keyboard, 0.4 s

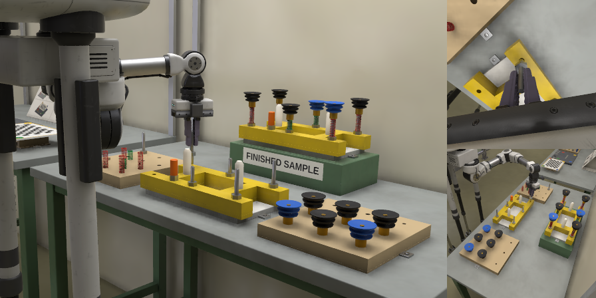R -83 312 1572, 0 100 0, 92 0 38, 9. Base. Camera 407, 0 21 98, 100 -2 0

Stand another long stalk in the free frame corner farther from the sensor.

> f11 x9
